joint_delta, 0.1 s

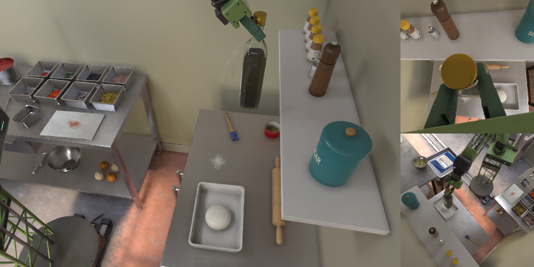R joints 13 35 74 0 30 0, 1072 -241 776, 64 -15 -75, -23 -97 0, 26. Torso joints 990. Camera 743 -812 1141, 17 63 -75, 95 -30 -4

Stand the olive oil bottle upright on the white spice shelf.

R508537420500532503474
